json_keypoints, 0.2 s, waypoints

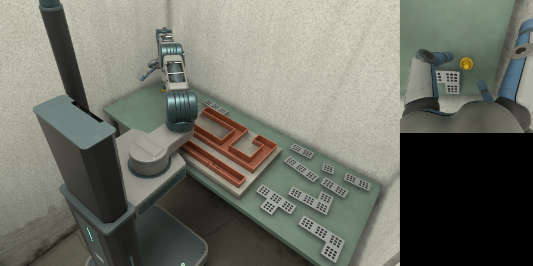R 569 415 57, 0 0 -100, 74 68 0, 85, tips 0 -50 158, 124 0 138, 0 53 158, -124 0 138. Base. Camera -384 -527 857, 61 43 -66, 62 -78 6
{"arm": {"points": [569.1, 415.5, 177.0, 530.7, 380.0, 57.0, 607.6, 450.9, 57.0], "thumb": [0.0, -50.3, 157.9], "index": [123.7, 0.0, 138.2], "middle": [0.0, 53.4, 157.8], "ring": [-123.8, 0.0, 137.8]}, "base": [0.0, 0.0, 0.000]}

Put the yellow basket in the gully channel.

{"arm": {"points": [569.1, 415.4, 177.0, 538.9, 387.4, 57.0, 599.4, 443.2, 57.0], "thumb": [0.0, -37.3, 157.9], "index": [123.6, 0.0, 138.5], "middle": [0.0, 41.4, 157.8], "ring": [-123.9, 0.0, 137.7]}, "base": [0.2, 0.0, 0.000]}
